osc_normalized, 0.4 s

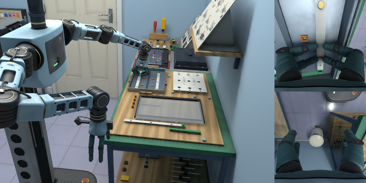R 373 -290 114, 0 0 -100, 0 100 0, 112, tips 19 -66 131, 19 66 131, -19 66 131, -19 -66 131. L 440 600 15, -13 -1 -99, -99 2 13, 8, tips 19 12 109, 19 -12 108, -19 -12 108, -19 12 109. Base. Camera 592 -1045 777, -9 88 -47, 99 11 2

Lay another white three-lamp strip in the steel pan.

[0.000, 0.000, 0.000, 0.000, 0.000, 0.000, -1.00, 0.000, 0.000, 0.000, 0.000, 0.000, 0.000, 0.000, 0.000, 0.000, 0.000, 0.000, 0.000, 0.003, -0.004, -0.020, -0.002, 0.004, 0.002, 1.00, 0.000, 0.000, 0.000, 0.000, 0.000, 0.000, 0.000, 0.000, 0.000, 0.000, 0.000, 0.000, 0.000, 0.000, 0.000]
